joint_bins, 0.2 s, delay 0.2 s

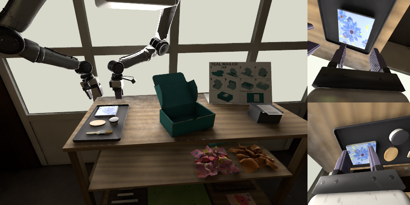R joints 27 5 -103 88 25 -79 35, 170 70 120, 1 -1 -100, -90 44 -1, 45. L joints 18 47 -80 105 42 -54 36, 231 197 128, -11 -22 -97, 43 87 -24, 60. Torso joints 690. Base. Camera -698 315 480, 79 -44 -43, -50 -87 -2

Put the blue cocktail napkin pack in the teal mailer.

125 120 124 102 129 146 124 122 126 118 126 106 129 139 121 162 128 128 128 128
